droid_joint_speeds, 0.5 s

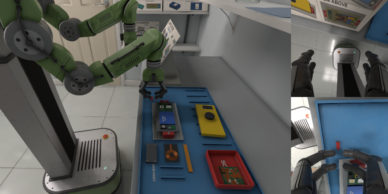R joints -14 -4 23 95 112 153 141, 439 -126 33, 0 -7 -100, 98 -21 1, 14, tips 19 -15 131, 18 15 131, -18 15 131, -18 -15 131. L joints -15 -43 79 81 111 158 -144, 372 122 125, 0 0 -100, 0 -100 0, 126, tips 18 74 147, 18 -74 147, -18 -74 147, -18 74 147. Torso joints 665. Base. Camera 288 -692 465, 16 79 -59, 98 -20 0

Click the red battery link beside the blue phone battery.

[-0.03, 0.04, -0.08, 0.01, 0.08, -0.08, 0.12, 0.89, 0.000, 0.000, 0.000, 0.000, 0.000, 0.000, 0.000, 0.000, 0.000, 0.000, 0.000, 0.000, 0.00, 0.00, 0.00, 0.00, 0.00, 0.00, 0.00, 0.00, 0.000, 0.000, 0.000, 0.000, 0.000, 0.000, 0.000, 0.000, 0.000, 0.000, 0.000, 0.000, 0.000, 0.000, 0.000, 0.000]
